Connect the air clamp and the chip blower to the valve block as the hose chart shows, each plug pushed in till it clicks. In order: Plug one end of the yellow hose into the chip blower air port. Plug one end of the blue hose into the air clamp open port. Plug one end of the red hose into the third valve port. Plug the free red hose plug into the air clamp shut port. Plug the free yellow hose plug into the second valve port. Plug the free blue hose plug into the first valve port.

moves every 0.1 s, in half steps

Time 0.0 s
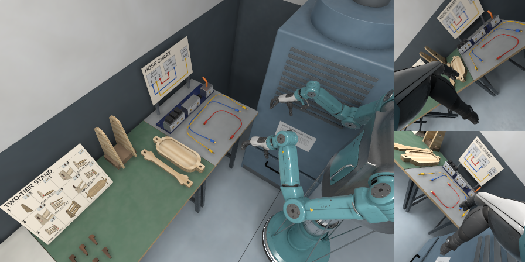C552 R618761496500600500413500550096t515488623i521606624m504606625e701744466 L569753420500600500587500451096t515512623i521394624m504394625e597735341

hold
B503503502
B511510506
B522519511
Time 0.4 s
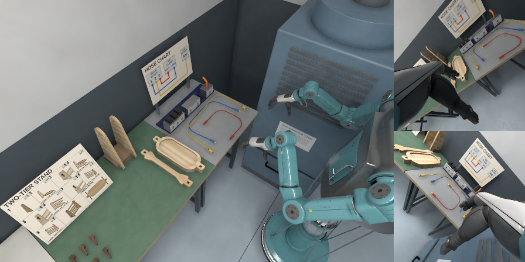C552 R613761495500600500413500549096t515488623i521606624m504606625e698744466 L565752418499600500587500452096t515512623i521394624m504394625e595735340

B532528515
B539535519
B543540522
B544540523
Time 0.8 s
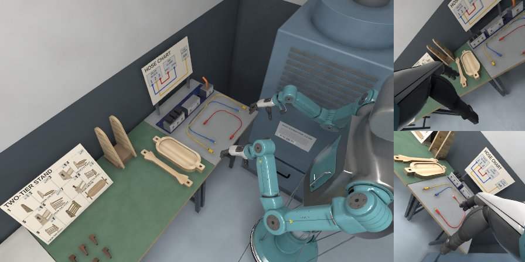C552 R582761485500600500410500543096t515488623i521606624m504606625e672744462 L539753405500600500590500457096t515512623i521394624m504394625e576735331

B542538521
B537533518
B529527515
B519518510
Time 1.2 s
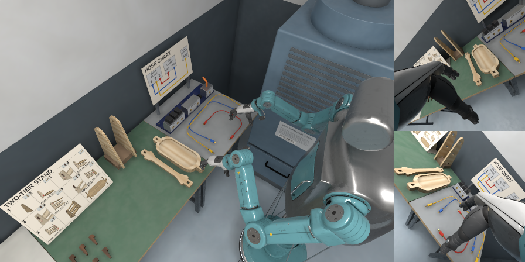C552 R556761475500600500408500538096t515488623i521606624m504606625e646744456 L517753393500600500592500462096t515512623i521394624m504394625e557735320

B509508505
B504498504
B505488509
B510480516
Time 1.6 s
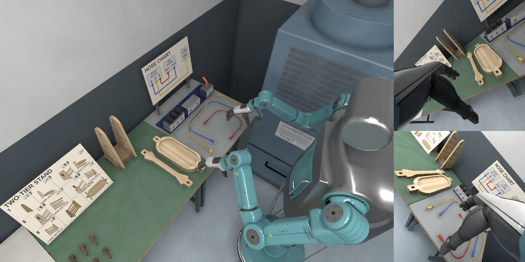C552 R553761476500600500407500536096t515488623i521606624m504606625e641744458 L516752393500600500593500464096t515512623i521394624m504394625e555735319

B517473523
B523466530
B527460537
B530454542
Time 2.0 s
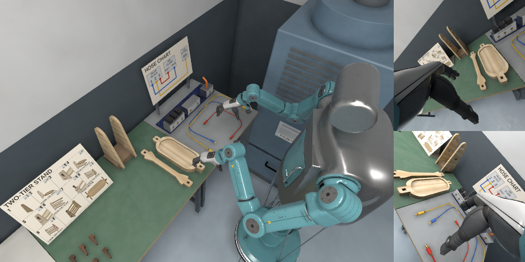C552 R538761486500600500404500527096t515488623i521606624m504606625e629744475 L509752400500600500596500473096t515512623i521394624m504394625e556735329

B533450545
B536447548
B537444550
B537443551
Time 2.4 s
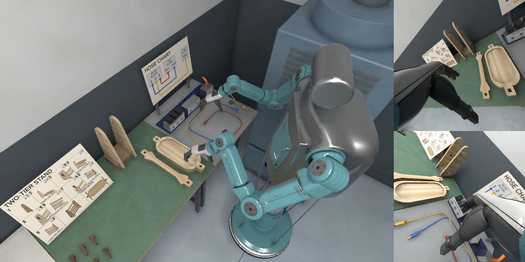C552 R514761499500600500401500512096t515488623i521606624m504606625e607744500 L499753410500600500599500488096t515512623i521394624m504394625e555735346

B537444551
B536446549
B534448546
B532452543
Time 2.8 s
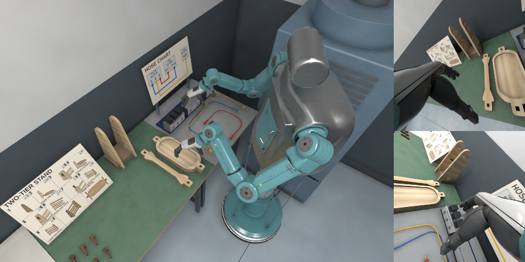C552 R489761508500600500400500498096t515488623i521606624m504606625e580744523 L487753417500600500600500502096t515512623i521394624m504394625e552735363

B528457539
B524463533
B519470527
B514478520
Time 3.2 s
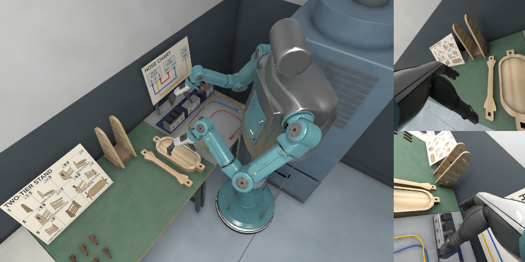C552 R472761512500600500401500488096t515488623i521606624m504606625e559744536 L478753421500600500599500512096t515512623i521394624m504394625e548735374

B508486513
B504494506
hold
hold
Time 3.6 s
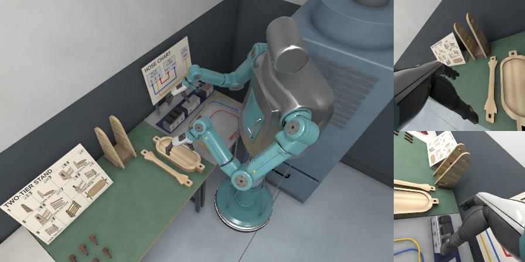C552 R470761512500600500401500487096t515488623i521606624m504606625e554744539 L477753421500600500599500513096t515512623i521394624m504394625e547735376

hold
hold
hold
R500498500 L500498500
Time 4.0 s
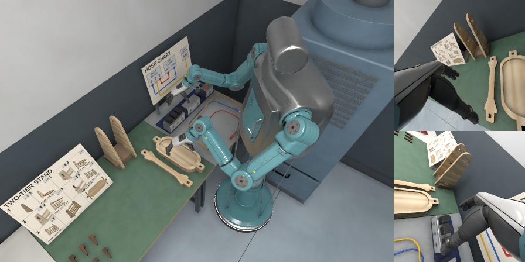C552 R470761512500600500401500487096t515488623i521606624m504606625e554744539 L477753421500600500599500513096t515512623i521394624m504394625e547735376

Re494508501 Le494508501
Re488516503 Le490514502
Re484524503 Le486520503
Re482526502 Le482522504
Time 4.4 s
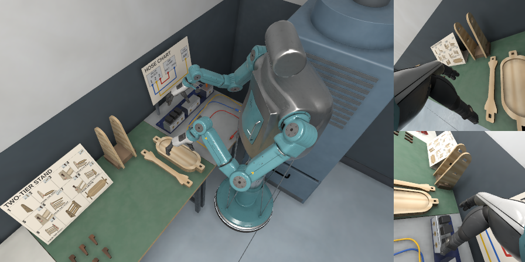C552 R470761512500600500401500487096t515488623i521606624m504606625e553747539 L477752421500600500599500513096t515512623i521394624m504394625e546737377

R500498500e478530503 Le480526504
Re476532503 Le479526505
Re474532502 Le477526505
Re474530502 Le479526507
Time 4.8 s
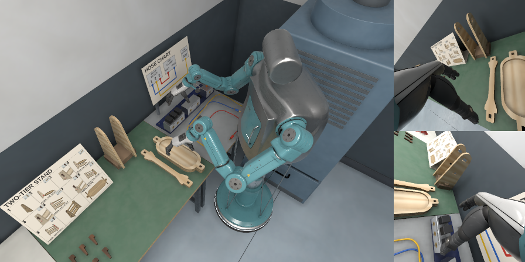C552 R470761512500600500401500487096t515488623i521606624m504606625e548753540 L477752421500600500599500514096t515512623i521394624m504394625e541743377

Re476528501 Le479524507
R500500500e478524501 L500500500e481520506
R500502500e482520500 L500500500e484516503
Re488514501 L500502500e490512502
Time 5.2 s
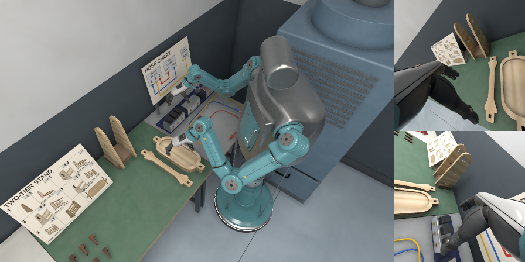C552 R470761512500600500401500487096t515488623i521606624m504606625e544758540 L477752421500600500599500513096t515512623i521394624m504394625e538747379

Le494506501
hold
hold
hold
Re500490518
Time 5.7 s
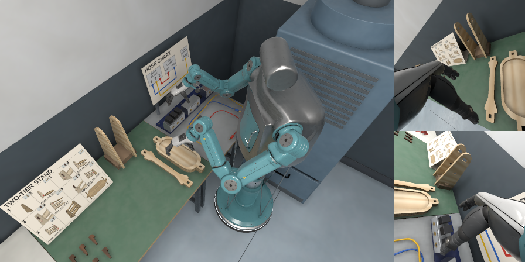C552 R470761512500600500401500487096t515488623i521606624m504606625e543759540 L477752421500600500599500513096t515512623i521394624m504394625e537748379

Re499472553
Re498454576
R500500500e499444580
Re498436574
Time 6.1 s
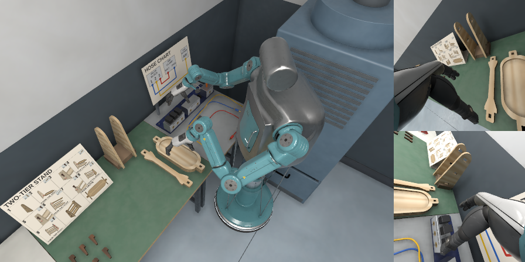C552 R470761512500600500401500487096t515488623i521606624m504606625e542751553 L477752422500600500599500513096t515512623i521394624m504394625e537748379

Re495432571
Re493430563
Re493428555
R500500500e494428546
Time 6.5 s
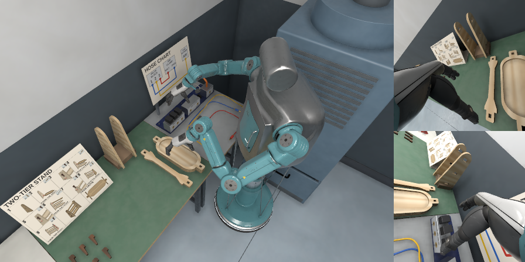C552 R469761512500600500401500487096t515488623i521606624m504606625e541737566 L477753421500600500599500513096t515512623i521394624m504394625e537748379

Re492430539
Re492434530
Re493438524
Re492444518
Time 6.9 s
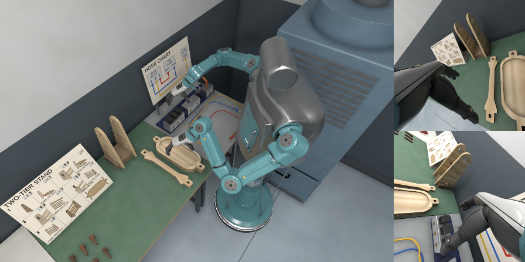C552 R469761512500600500401500487096t515488623i521606624m504606625e539723573 L477752421500600500599500513096t515512623i521394624m504394625e537748379

Re493448516
Re492452512
R500500500e494456510
Re493460506
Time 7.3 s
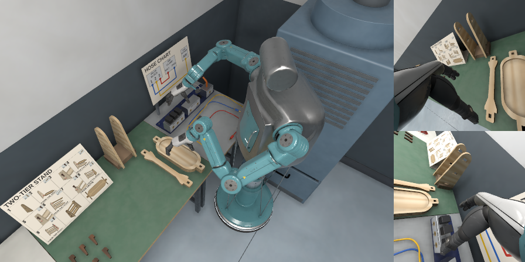C552 R469761512500600500401500487096t515488623i521606624m504606625e537713575 L477753421500600500599500513096t515512623i521394624m504394625e537748379

R500500502e495462505
Re495464503
Re494466501
Re491466498
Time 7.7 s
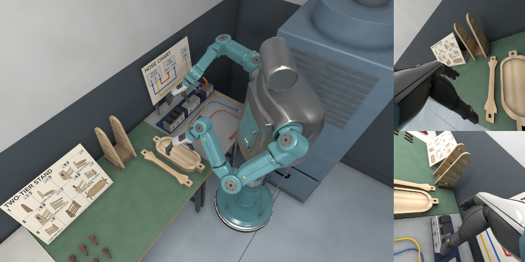C552 R469761512500600500401500487096t515488623i521606624m504606625e536705576 L477752422500600500599500513096t515512623i521394624m504394625e537748379

Re494470499
hold
hold
hold
Rm500499500
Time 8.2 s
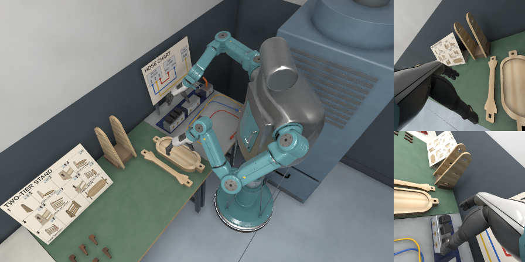C552 R469761512500600500401500487096t515488623i521606624m504606625e535702576 L477753421500600500599500513096t515512623i521394624m504394625e537748379

Ri498500500m500488501
Ri496500500m500457488
Ri495500500m501442464
Rm502456455
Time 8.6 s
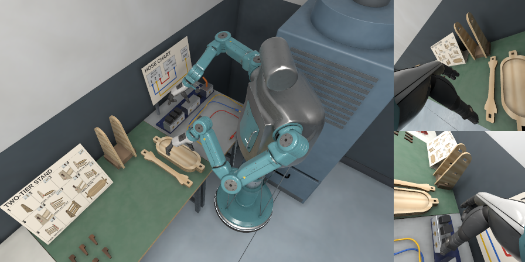C552 R469761512500600500401500487076t515488623i517605624m505553602e535702576 L477753421500600500599500513096t515512623i521394624m504394625e537748379

Ri498500500m502480465
Rm501495485
Rm500498493
Rm500500495
